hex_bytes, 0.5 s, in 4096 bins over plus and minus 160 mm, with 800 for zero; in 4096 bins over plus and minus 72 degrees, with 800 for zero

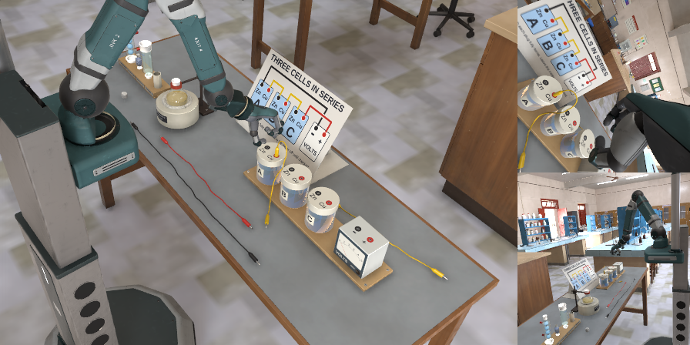R 83 1002 1186, 30 93 -23, 80 -11 59, 12, tips 17 27 106, 17 66 108, 6 43 74. Base. Camera 1293, 3 69 73, 100 -5 0

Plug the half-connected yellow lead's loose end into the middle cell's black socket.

90964DCD58B2914983DE3800800800800800800800800800800800800
